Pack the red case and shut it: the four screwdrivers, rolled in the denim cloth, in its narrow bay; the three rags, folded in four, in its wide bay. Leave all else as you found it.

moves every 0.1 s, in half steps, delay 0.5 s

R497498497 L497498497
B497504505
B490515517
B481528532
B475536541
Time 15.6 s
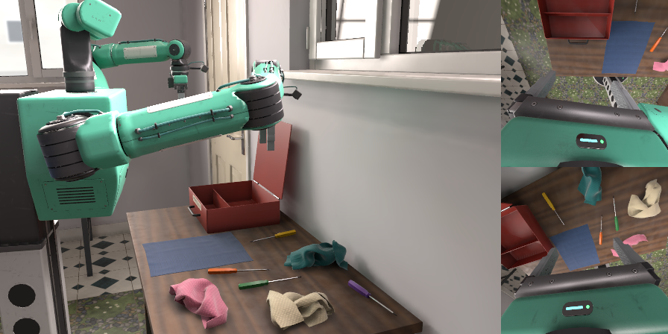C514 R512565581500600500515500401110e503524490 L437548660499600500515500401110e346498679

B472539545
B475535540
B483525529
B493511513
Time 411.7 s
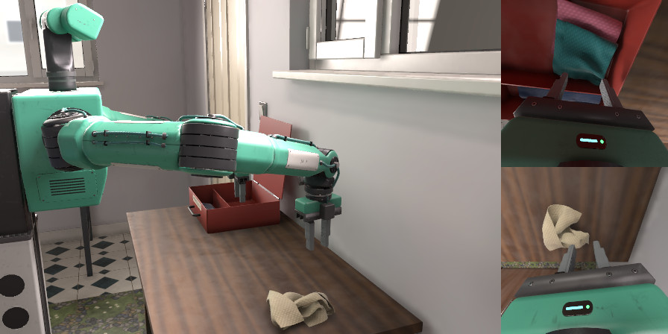C514 R542618511500600500587500549029e479539445 L489631665500600500526500403060e403570703

R512516486501488498500e507504511 L521482510501512498500e518484491
R506508492 L512488508500506500500e514486493
R500500497498498499500 Le507498495
hold
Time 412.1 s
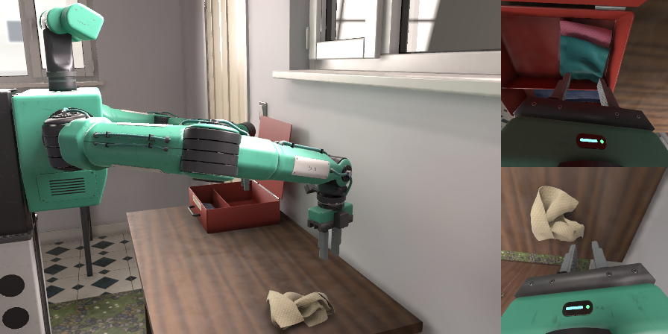C514 R548622505500600500580500559025e480541446 L494622668500600500515500401050e406566702

hold
L497498500
hold
R497498503500506500500 L496496499498502499500
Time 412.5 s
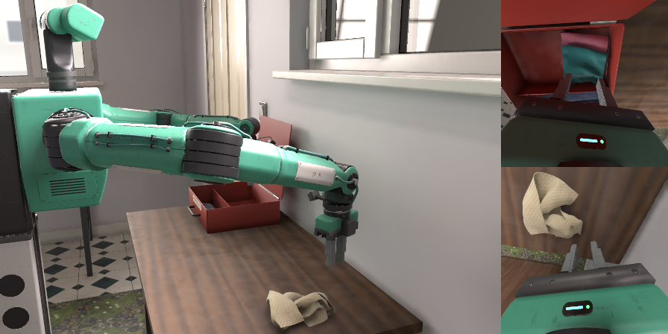C514 R551625503500600500576500565026e481542447 L498619670500600500509500400050e409562701

R496498505500516500500 L490490497497506497500
R493498505500522500500 L485488496495508496500
R492498506500524500500 L484486494495508496500
R492498506500524500503 L485486493494510498500
R493498505500526500500 L486486491494510498500
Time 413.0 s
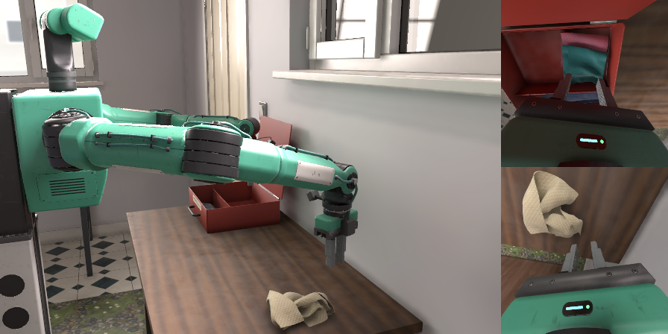C514 R550625503500600500576500565026e481542447 L498619670500600500509500400050e409563701

R493498505500528500500 L485488493495510496497
R493498505500526500500 L482488493495510496497
R492496506500526500500 L482486490493510496500
R492496506500528500500e507492511 L485484490493510496500
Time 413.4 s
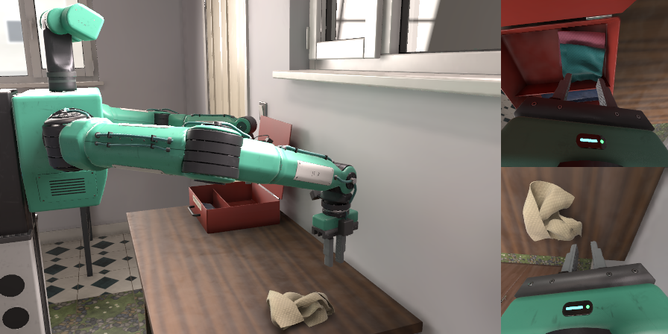C514 R550625504500600500585500553026e481542447 L496617669502600497503497400050e406562703

R493498505500528500503e507492511 L485486490493510496500
R495498506500528500500e503502505 L484486491494510495500
R492498506500530500500e505502507 L482486490494510495500
R492498506500530500500 L483486489493510496500
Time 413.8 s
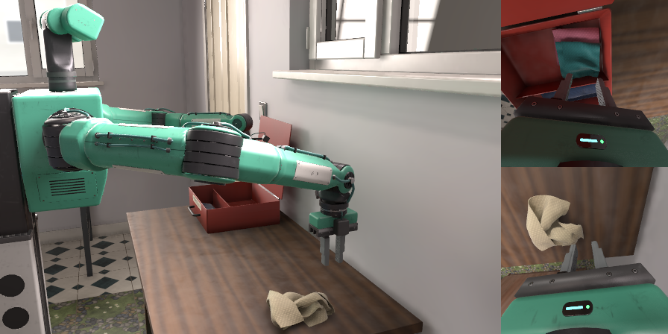C514 R549625505500600500594500535029e481543447 L493614667504600493495493400047e403562705

R492498506500530500500 L483490489494510498500
R495496506500530500500 L483488489494510495500
R493498505500530500503 L482490487493512496500
R490498505500532500500 L481490489493512496500
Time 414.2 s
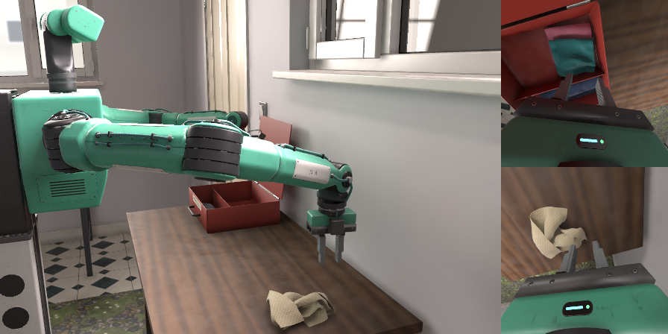C514 R548625506500600500599500514032e481542447 L490611665507599487487488402047e399562707

R490498505500532500500 L482490487493512496497
R492498506500532500500 L482490487494510495500
R492498506500532500500 L482492487494512495500
R492498506500532500500e505494510 L482494487493512496500
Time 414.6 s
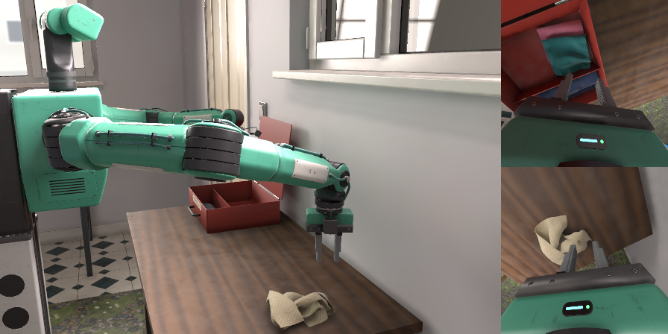C514 R547625508500600500599500490032e481541447 L486609662509598482479484404047e395562708

R492498506500532500503 L482494487491512495500e489502504
R492496506500532500500e505498507 L482494485491510492500
R490498505500534500500 L482494485491510489497
R489502504500534500500 L480498483491510489497
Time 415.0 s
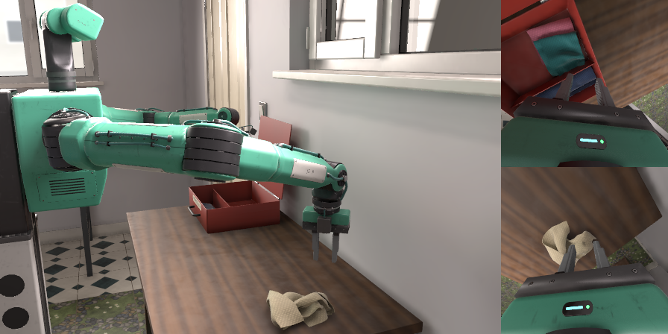C514 R545625509500600500594500466035e481542447 L483607659510597476470480407044e392563710

R490500505500532500500 L483494483491510489500
R490500505500532500500 L483494483489512488500
R490500505500534500500 L482494485489512488500
R490500505500534500500 L482496485491510489500
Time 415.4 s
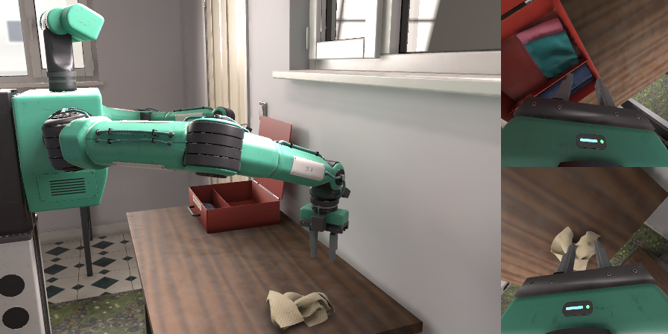C514 R544625511500600500582500443038e481540448 L479606656512594469461476411044e388563711

R490502505500534500503 L483496483491510489500
R492502506500534500500e505496510 L481496479489510488500
R492502506500532500500 L483494480489510488500
R490502505500534500500 L481494482489512488500e482502503
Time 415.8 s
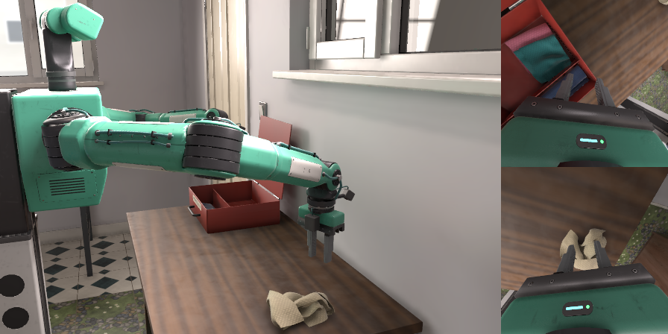C514 R542625512500600500565500424038e481541447 L476605652516590461451473417044e382565713

R492500504500526500500 L484496484491508492497
R494500500500512500500
L498498499500502500500
hold
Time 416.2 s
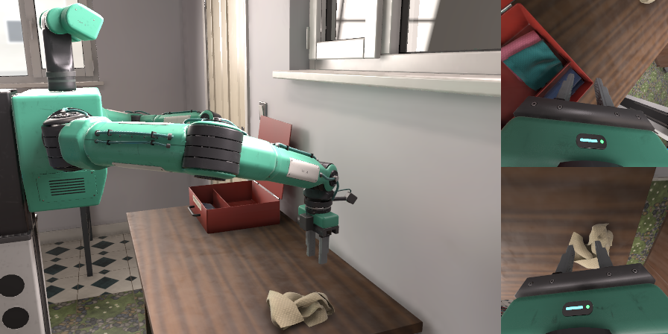C514 R541626513500600500542500409041e481540448 L472605648520585452442471424041e376566714

hold
hold
hold
hold
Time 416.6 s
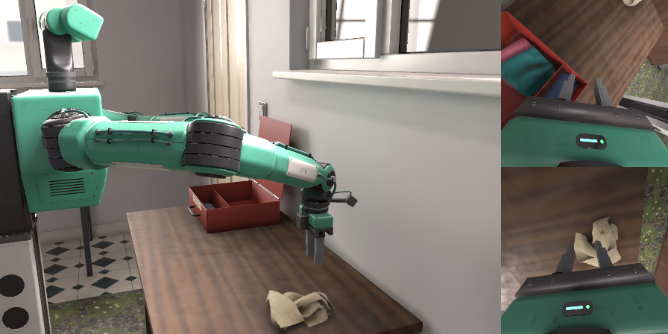C514 R539627514500600500525500403041e481540448 L469604645522581446436470429038e372567715

R495500503500514500500 L489498491495504493500
R490504505500530500500 L483496483491508489500
R489504504498534499500 L480496480489510488500
R492502504498534499503 L481494479489512488497
R492504504500534500500 L483496480491512489500
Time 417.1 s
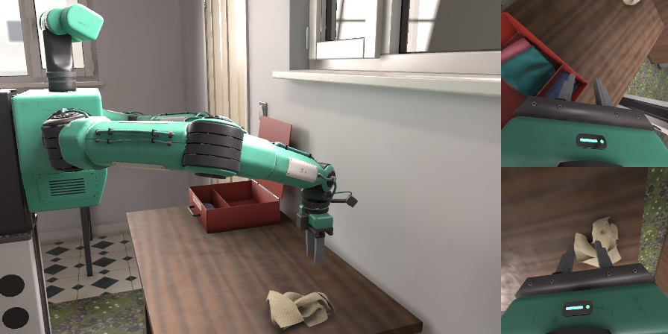C514 R539627514500600500525500403041e481540448 L469604645522581446436470429038e373567715

R490506505500534500500 L484496479491510489500
R490506505500534500500 L482496477489510488500
R489504504501534498500 L481496479489510488500
R490504502501534498500e503496505 L483496480491510489500
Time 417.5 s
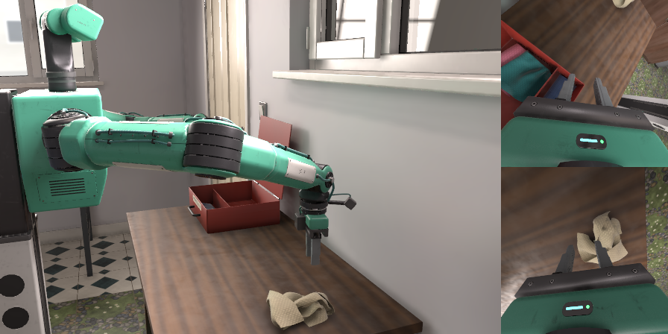C514 R538628515500600500507500400041e481540448 L467604642524577440430471434038e369568715

R490504502500534500500 L484496479491510489497
R492504504500534500500 L486496480489508488500
R490506502500536500500 L486500480490504487500
R490506502500536500500 L484502479490504487500
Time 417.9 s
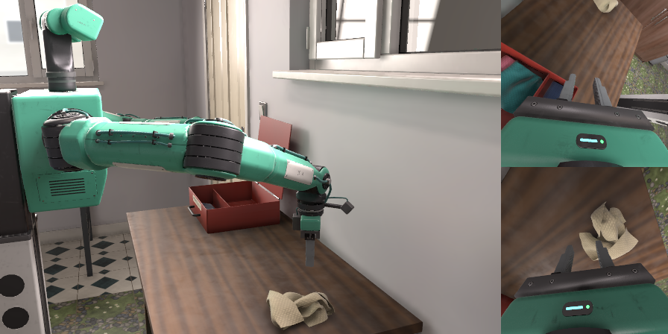C514 R537629516500600500481499402044e482541448 L463603638525569433423472443035e365569715

R489506504500534500500 L484502479491504489500
R489508504500534500500 L486504480491504489500
R489510501500534500500 L487506478490506487500
R489510501500534500500 L487506478490506487500
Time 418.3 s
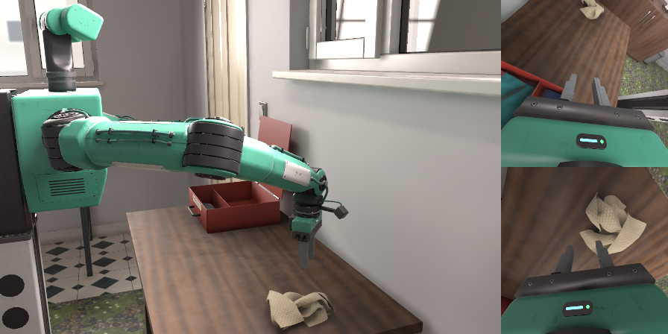C514 R535630516500600500459500409044e482541448 L461602634525563426417475450032e362571715

R490508502500534500500e503500505 L487508478492504488497
R490510502501534498500e503496505 L487508478491504489500
R490510502501534498500 L487508478491504489500
R492510501500534500500 L487506478491504489500
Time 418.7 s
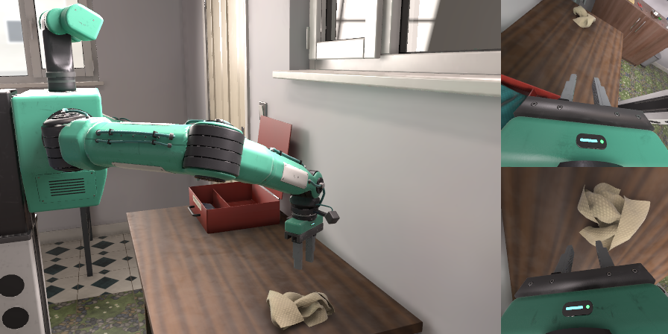C514 R533632517500600500433500426044e482542448 L457603629529554421413479455032e358573715

R493512502500532500500 L488506480492504488500
R494512500500530500500 L490506481492504488500
R494512500500530500500 L488506480491504489500
R496512499500528500500 L489504483491504489500
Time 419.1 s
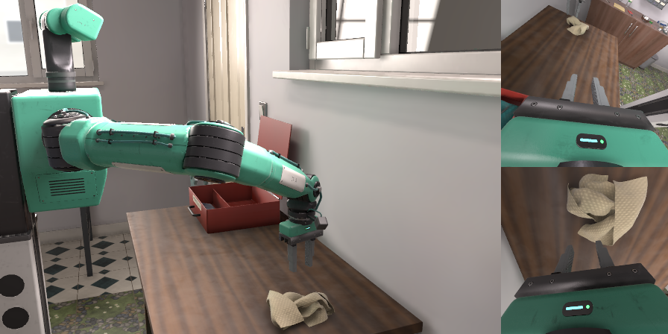C514 R531635518500600500416500446044e482542448 L455605624530545416410485460029e356576714

R496514499500526500500 L489502483492504491497e500514494
R496514499500522500500 L491502482494502492497
R496516499500518500500 L491502482494502492500
R498518499500516500500 L491502482492502494500
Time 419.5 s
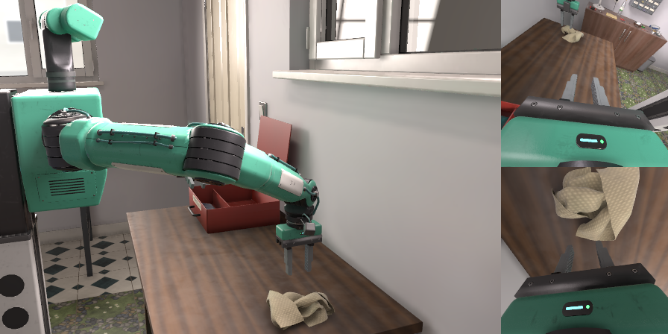C514 R530638518500600500405500469044e482543449 L453607619531536412408490463029e354580712

R498520499500514500500 L493502484494500495500
R498520499501514498500 L493502486494500495500
R497520497501514498500e507502511 L492502485494502492500
R497520497500514500500e505504510 L493502484495502493500
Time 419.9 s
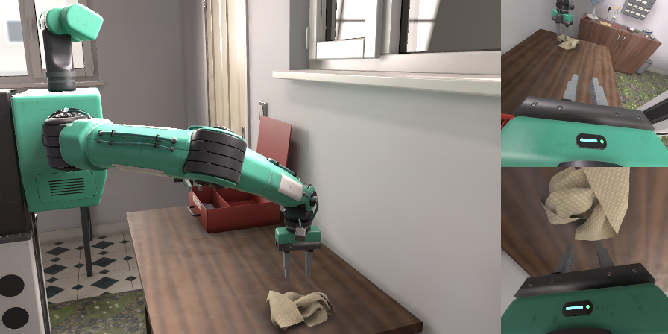C514 R529641518500600500401500489044e482545449 L451608615531528409406495466026e352583711

R498516499500514500500 L493500486494500495500
R497510497
hold
R498498499 L498498499
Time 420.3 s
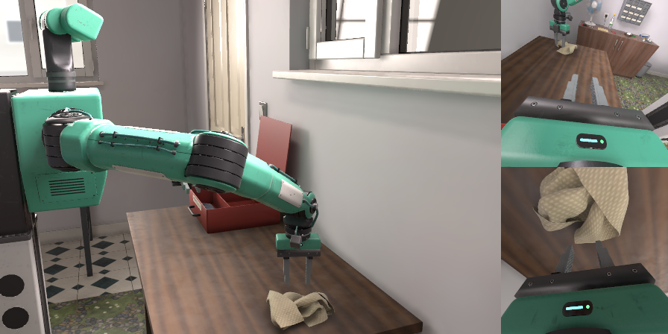C514 R529646518500600500400500501044e483547450 L450608612532522408406497467026e351587709

hold
hold
hold
R498510499
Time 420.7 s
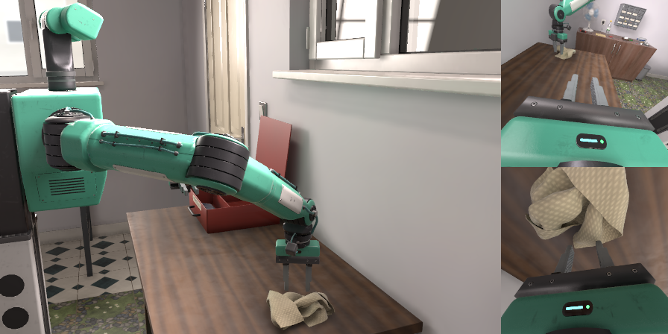C514 R529650518500600500401500510044e483548451 L449609609532517407405500468026e350590707

R497520500
R497520500
R497516500
R497512500
R497510500
R500506500
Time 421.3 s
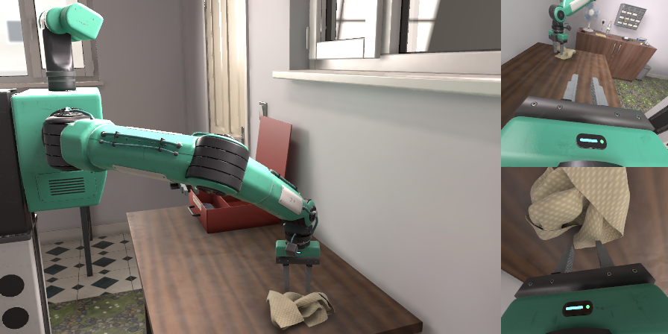C514 R529651517500600500400500510044e483549451 L449609609532517407405500468026e351590707

R500502500
R498500499
hold
hold
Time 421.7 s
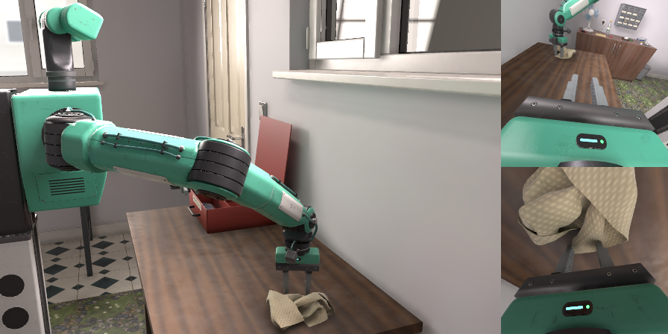C514 R529655517500600500400500510044e484551452 L449609609532517407405500468026e351590707

R497500500500500500494
R496500499500500500490
R494500500
R496500499500500500493
R496500499
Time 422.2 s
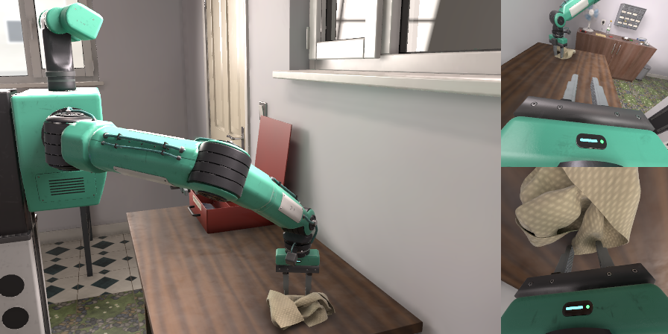C514 R529656518500600500400500510044e484552453 L449609609532517407405500468026e351590707

R496500499500500500495
R494500500
R494500500500500500494
hold
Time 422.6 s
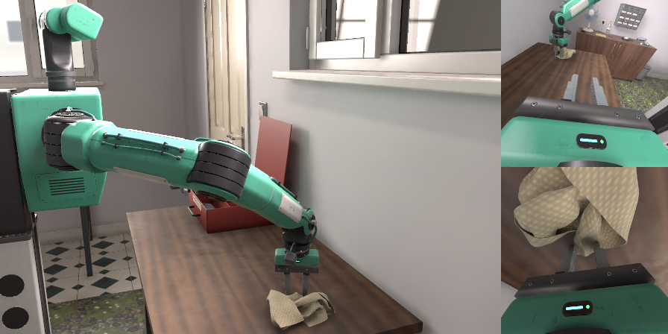C514 R528656518500600500400500510027e484552452 L449609609532517407405500468026e351590707

R496500499500500500495
R494500500
R494500500500500500496
hold
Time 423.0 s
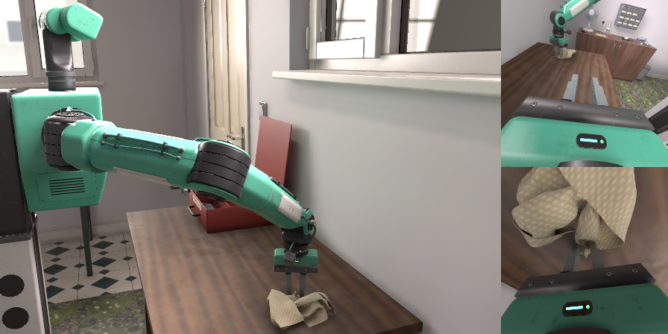C514 R528656518500600500400500510016e484552452 L449609609532517407405500468026e351590707

R496500499
R493500499
hold
hold
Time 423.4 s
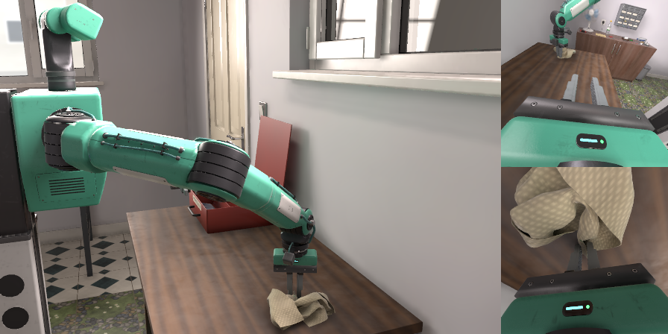C514 R527656518500600500400500510006e484552452 L449609609532517407405500468026e351590707

hold
R497484500500496500500
R496466499500490500500e500482497
R496456499500488500495e496478492
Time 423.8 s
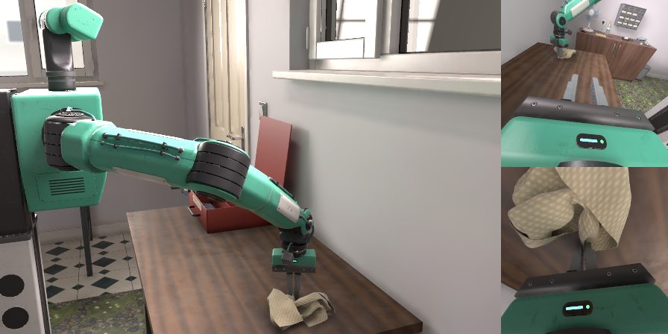C514 R526656518500600500400500510006e483552452 L449609609532517407405500468026e351590707

R496452499500488500500e496476492
R496450499500488500500
R494446500500488500500
R493444502500486500500
R492438501500482500500
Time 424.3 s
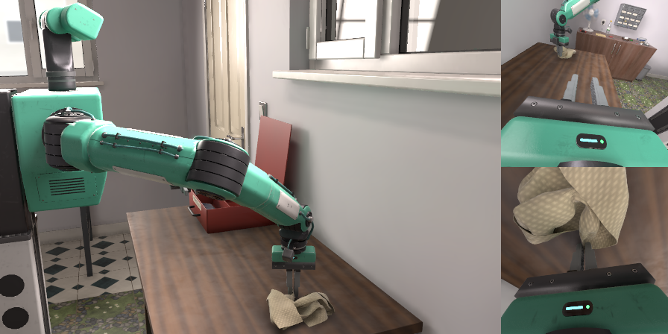C514 R526653518500600500400500506005e483550451 L449609609532517407405500468026e351590707

R487432502500474500500
R484424507500468500500e491470489
R477418512500466500500e492462494
R471414515500466500500
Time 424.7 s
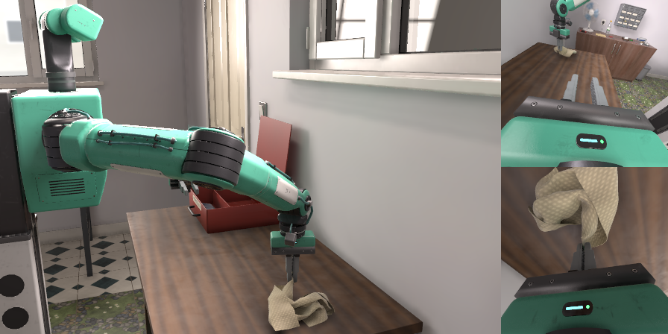C514 R525642518500600500400500497003e481544448 L449609609532517407405500468026e351591708

R469410518499466502500
R466410521499466502500
R464412524500464500500
R462416526500464500500e498468506
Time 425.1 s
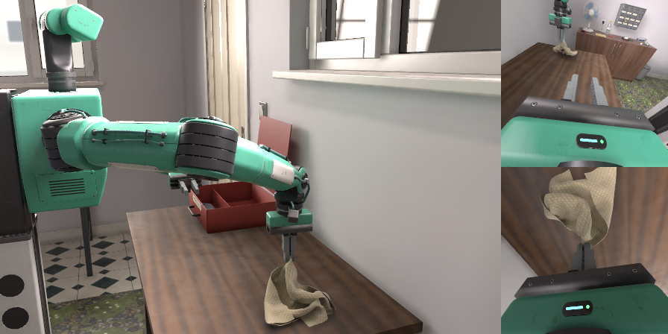C514 R523627519500600500402500478003e479539444 L449609609532517407405500468026e351591708

R462424526499464502500e501466511
R463430529500464500500e502470513
R460434532500464500500
R458434535500464500500
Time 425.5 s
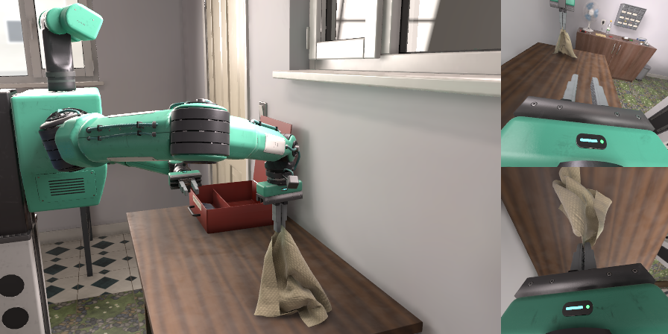C514 R517608523500600500412500453002e476531442 L449609609532517407405500468026e351590707

R455434538499464502500
R454436539499464502500
R454440542500462500500
R453444544500462500500e510466535
